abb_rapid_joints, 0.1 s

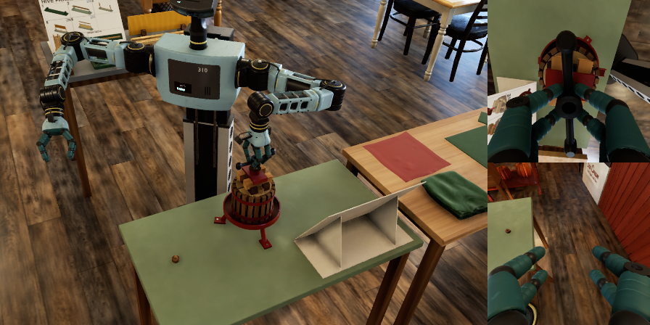R joints 91 104 -100 120 97 -34 74, 480 -379 1047, 69 32 -65, 43 -90 0, 61, tips 19 -39 131, 19 39 131, -19 38 131, -19 -39 131. L joints 80 81 -70 133 -85 98 -83, 348 283 1062, 0 0 -100, -70 -71 0, 13, tips 19 14 131, 19 -15 131, -19 -14 131, -19 15 131. Torso joints 751. Base. Camera 1606 433 2046, -78 -12 -62, -19 98 5
T_ROB_R: MoveAbsJ [91.4,104.0,-100.3,120.1,97.2,-33.8,74.1], vmax, fine, tool0;
T_ROB_R: g_MoveTo 61.4;
T_ROB_R: Set_thumb [18.6,-38.7,131.1];
T_ROB_R: Set_index [18.6,38.9,131.2];
T_ROB_R: Set_middle [-18.6,38.5,130.8];
T_ROB_R: Set_ring [-18.6,-38.7,130.9];
T_ROB_L: MoveAbsJ [79.6,81.0,-70.0,132.9,-84.6,98.3,-82.7], vmax, fine, tool0;
T_ROB_L: g_MoveTo 12.9;
T_ROB_L: Set_thumb [19.0,14.2,130.9];
T_ROB_L: Set_index [18.6,-14.9,130.5];
T_ROB_L: Set_middle [-18.6,-14.2,131.1];
T_ROB_L: Set_ring [-18.6,14.8,130.7];
Set_torso [750.8];
Set_base [0.0,0.0,0.0];

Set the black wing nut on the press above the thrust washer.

T_ROB_R: MoveAbsJ [91.5,104.1,-100.3,120.2,97.2,-33.9,74.1], vmax, fine, tool0;
T_ROB_R: g_MoveTo 61.7;
T_ROB_R: Set_thumb [18.6,-38.0,130.8];
T_ROB_R: Set_middle [-18.6,38.1,130.8];
T_ROB_L: MoveAbsJ [79.5,81.3,-70.0,133.1,-84.7,98.1,-82.7], vmax, fine, tool0;
T_ROB_L: g_MoveTo 26.2;
T_ROB_L: Set_thumb [19.0,21.5,130.9];
T_ROB_L: Set_index [18.6,-21.5,130.6];
T_ROB_L: Set_middle [-18.6,-22.2,131.1];
T_ROB_L: Set_ring [-18.6,21.8,130.8];
